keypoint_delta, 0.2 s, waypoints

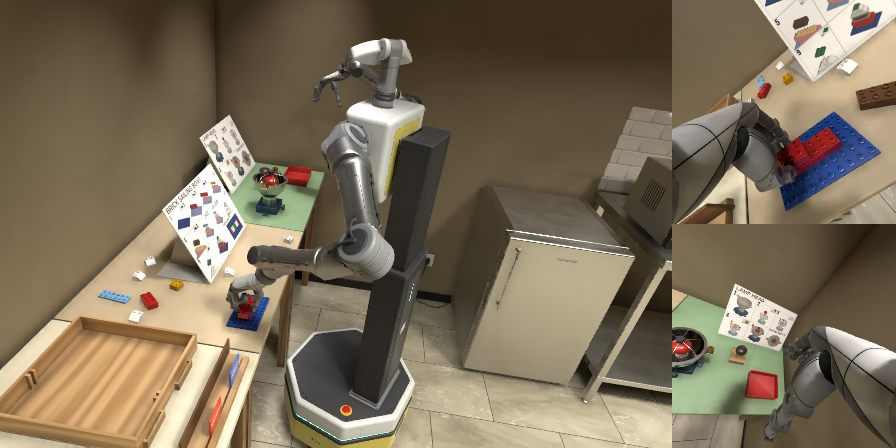R 13 480 2015, 0 100 0, -87 0 49, 104, tips 9 -10 133, 25 112 135, 7 113 135, -11 113 131. L -180 903 1058, 0 100 -1, 99 0 -15, 26, tips 15 -28 134, 25 -70 135, 6 -69 135, -11 -47 60. Base. Camera 951, 5 48 88, 99 -11 0

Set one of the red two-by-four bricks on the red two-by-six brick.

R500500500500500500500500500 L500501500488499502513499498t500500500r500500500 B500500500
